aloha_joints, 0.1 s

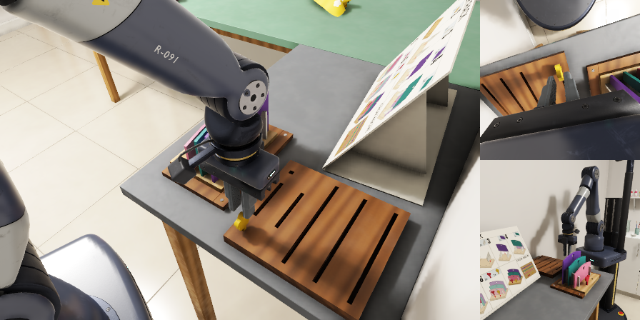R joints -8 22 115 0 43 -11, 370 45 80, 0 0 -100, -34 94 0, 17. Torso joints 466. Camera 201 -254 516, 36 62 -70, 83 -55 -6
[-0.145, 0.383, 2.013, -0.001, 0.748, -0.198, 0.16, 0.466]

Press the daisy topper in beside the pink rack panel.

[-0.142, 0.433, 2.029, -0.001, 0.684, -0.200, 0.16, 0.466]
